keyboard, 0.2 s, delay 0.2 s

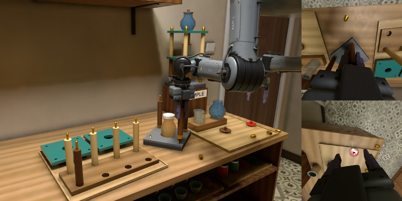R 584 348 1286, 0 100 0, 78 0 -63, 72. L 128 331 963, 0 100 0, -94 0 -34, 23. Base. Camera 1292, 0 27 96, 100 -1 0

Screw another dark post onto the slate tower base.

L> a2 f5 w5 x23
